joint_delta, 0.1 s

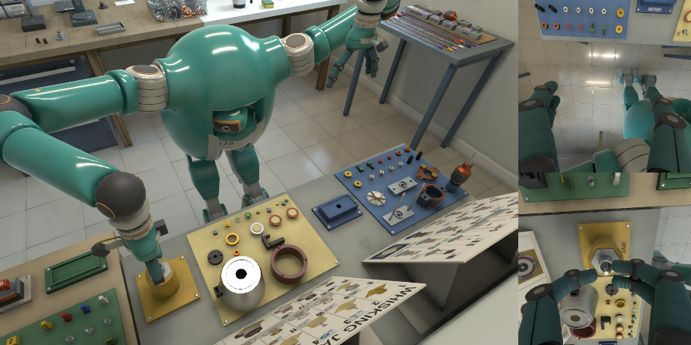R joints 120 92 -92 106 -75 84 37, 488 -347 111, -1 0 -100, -100 -1 1, 17, tips 0 -18 130, 12 17 131, -12 17 131. L joints 109 116 -36 134 -42 109 -31, 259 314 274, 0 0 -100, 0 -100 0, 126, tips 0 75 145, 12 -74 147, -12 -74 147. Torso joints 387. Base. Camera 849 -295 709, -61 32 -72, 46 89 1

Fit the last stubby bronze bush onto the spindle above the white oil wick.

R521480502507510512612504t500498500i500502500m500502500 L499501498500498498498500
